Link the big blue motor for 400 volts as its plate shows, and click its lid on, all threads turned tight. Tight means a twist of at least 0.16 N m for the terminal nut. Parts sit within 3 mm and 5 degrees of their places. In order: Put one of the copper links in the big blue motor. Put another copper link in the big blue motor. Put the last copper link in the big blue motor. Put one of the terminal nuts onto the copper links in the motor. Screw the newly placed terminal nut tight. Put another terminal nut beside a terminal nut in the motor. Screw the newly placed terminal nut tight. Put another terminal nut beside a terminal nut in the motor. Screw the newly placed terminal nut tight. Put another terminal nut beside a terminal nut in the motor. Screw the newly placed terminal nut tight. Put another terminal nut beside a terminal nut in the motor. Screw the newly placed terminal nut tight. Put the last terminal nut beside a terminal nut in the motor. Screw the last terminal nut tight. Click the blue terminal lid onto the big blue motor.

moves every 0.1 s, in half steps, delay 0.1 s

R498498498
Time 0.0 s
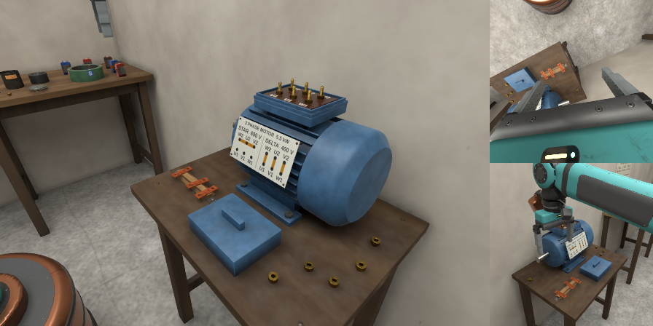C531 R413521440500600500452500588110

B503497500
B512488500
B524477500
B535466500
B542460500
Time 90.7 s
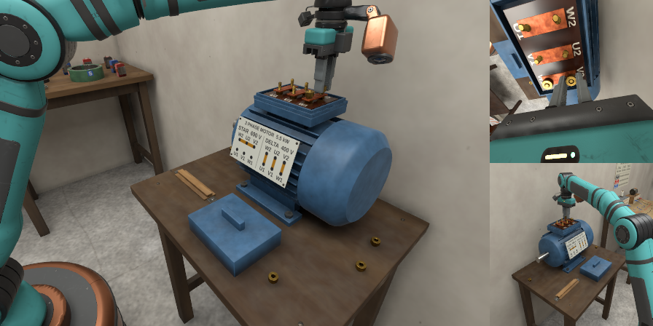C531 R545548407500600500581500558018

R498498502500648500500
R498498502500648500500
R498498502500646500500
R500498502500646500500
R500498502500638500500
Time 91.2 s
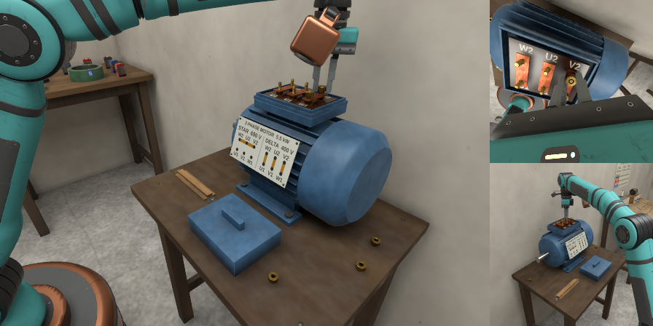C531 R544548407500600500592500461018

R500498502500602498500
R500496502500558498500
hold
hold
hold
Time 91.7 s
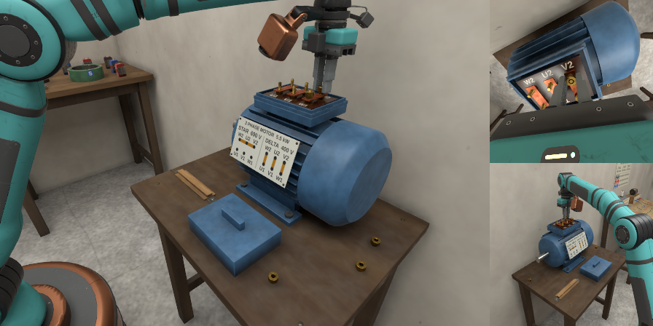C531 R544549407500600500550500414018

hold
R498498500500500500500
hold
hold
hold
R498496500500500500500
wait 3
R498496502500458498510
R500496502500416498500
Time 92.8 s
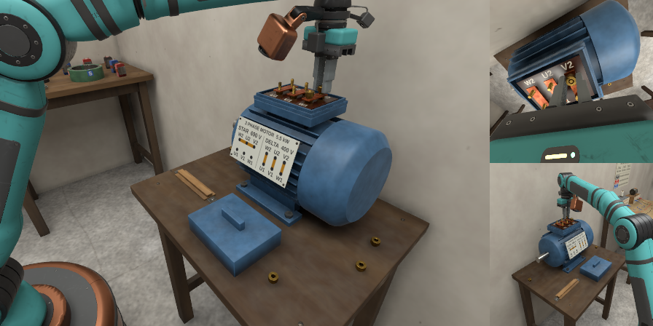C531 R544549407500600500549500413019

R500496502500378500500
R500498502500362500500
R498498502500356500500
R498498500500354500500
R496496499500352500500
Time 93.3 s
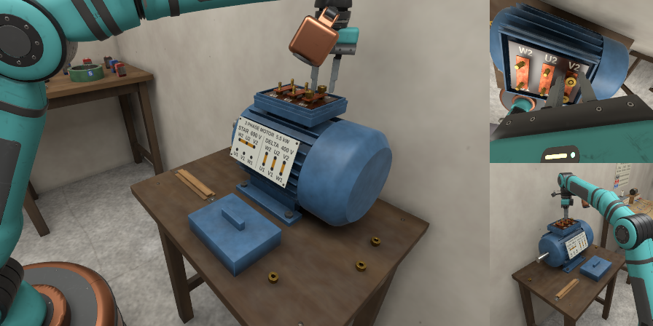C531 R545549407500600500598500478028

R498496500500352500500
R498498502500354498500
R498498502500354498500
R496498501500354498500
R496496499498354498500
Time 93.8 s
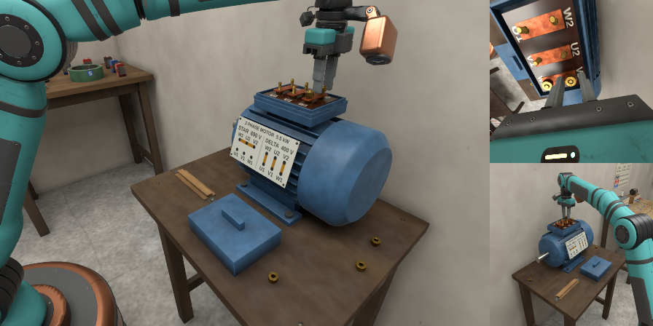C531 R545549407500600500570500571028

R496496499500354500500
R498496500500358500500
R498498502500426500500
R498498502500514498472
R498498502500592498500
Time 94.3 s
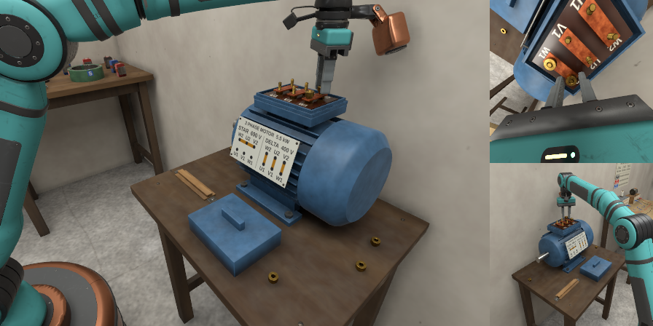C531 R545549407500600500493500600027

R496496501500632498500
R498496502500644500500
R498496502500648500500
R498496502500648500500
R498496502500646500500
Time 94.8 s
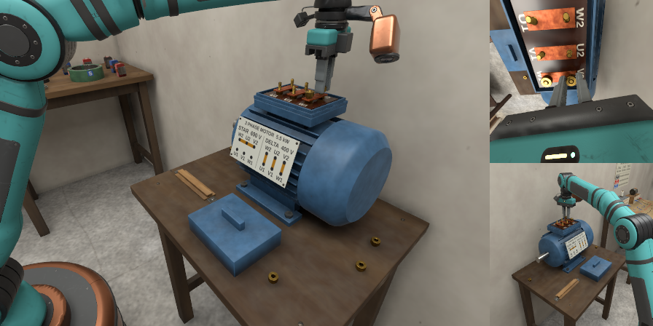C531 R545549407500600500573500569018

R498496502500646500500
R498496502500646500500
R498496502500646500500
R498496502500646500500
R500496502500646500500
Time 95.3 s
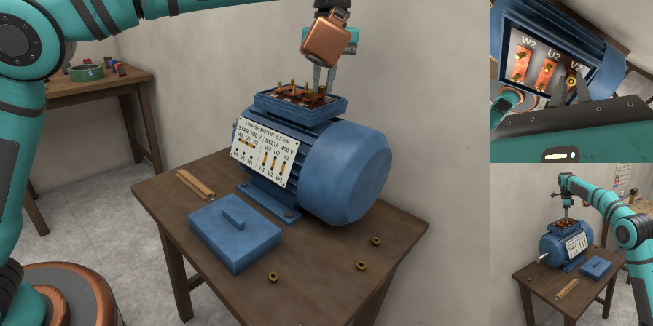C531 R544549407500600500597500475018

R500496502502642498500
R500496502502576498500
R500496502502486498510
R500496502500408500500
R500496502500368500500
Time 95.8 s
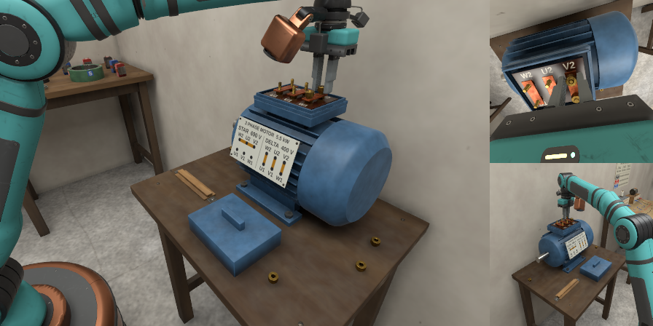C531 R544549407500600500569500428028

R498498500500356500500
R496498499500352500500
R496498499500352498500
R496496501500352498500
R498496502500354498500
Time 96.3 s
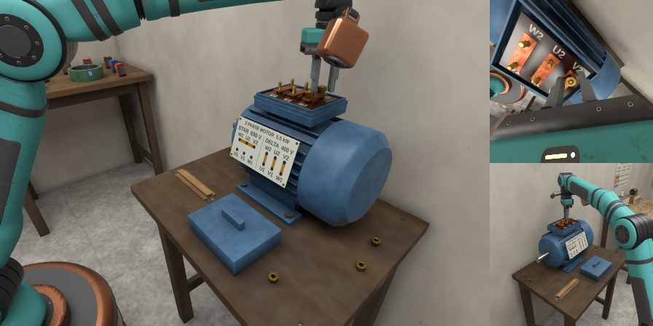C531 R545549407500600500598500518028

R498496502498354498500
R498498502498354500500
R498498500498352500500
R496496499500352500500
R498496500500356500500
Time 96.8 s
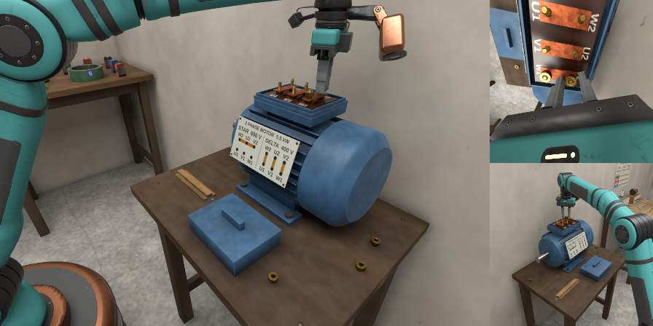C531 R545549407500600499537501593028

R496496501502390500500
R498498502500434498500
hold
hold
hold
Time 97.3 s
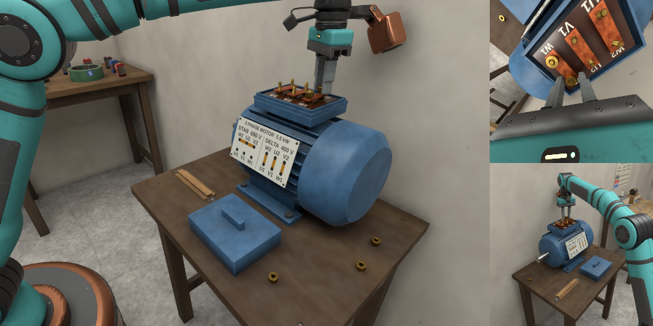C531 R545549407500600500478500598028

hold
R496496499500546500472
R496496499500590500500
R496496499502630500500
R498496502500642500500
R498496502500646500500
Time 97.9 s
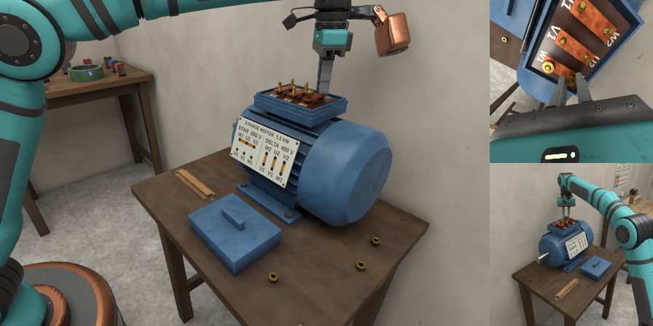C531 R545549407500600500514500599019

R498496502500646500500
R498496502500648500500
R498496502500648500500
R498496502500648500500
R498496502500646500500
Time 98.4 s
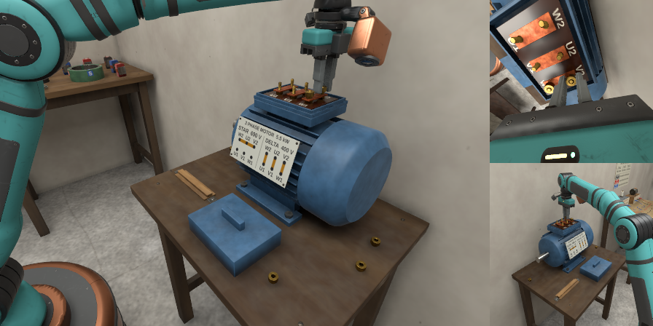C531 R545549407500600500592500540018

R498496502500646500500
R498496502500646500500
R500496502502646500500
R500496502502632500500
R500496502500558498500
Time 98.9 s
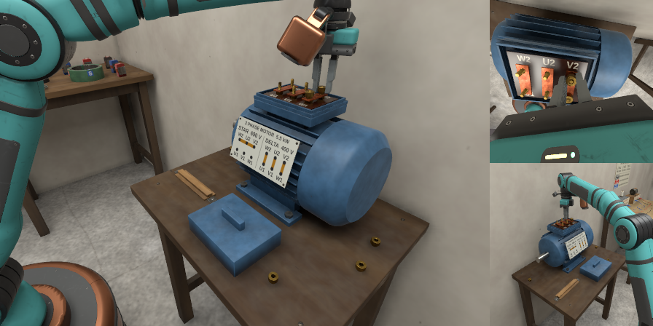C531 R544549407500600499583500444018

R500496502500470498510
R500496502500396498500
R500496502500362500500
R498498500500354500500
R496498499500354500500
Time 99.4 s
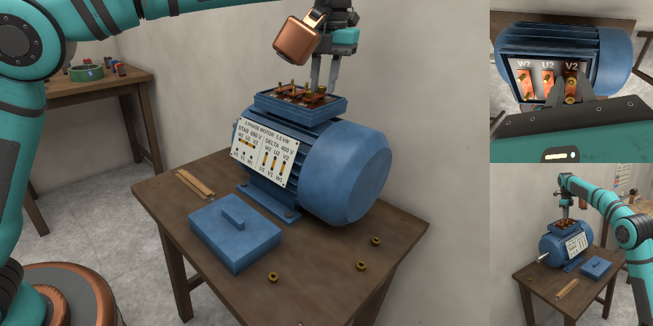C531 R545549407500600500588500453028

R496498499500354500500
R496496501500352500500
R498496502500352498500
R498498502500352498500
R498498500500354498500
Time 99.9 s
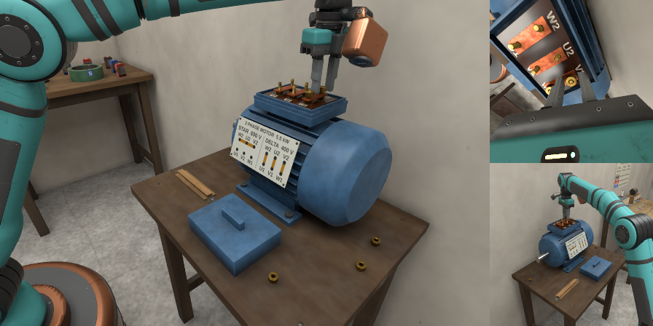C531 R545549407499600500586500551028

R498498500500354498500
R498496500500354500500
R498496502500368500500
R496496501500444500500
R496498501500530498472
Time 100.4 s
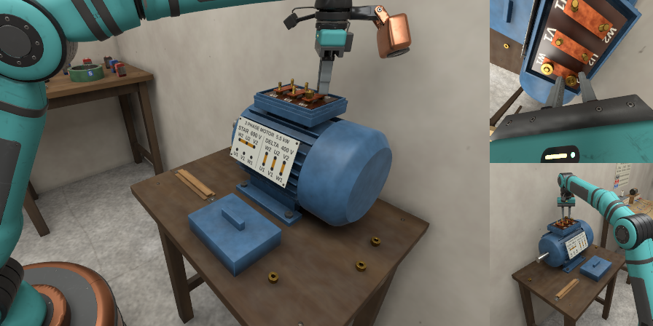C531 R545549407500600500504500600028

R496498499500604498500
R498498500500636498500
R498498502500646500500
R498498502500648500500
R498498502500646500500
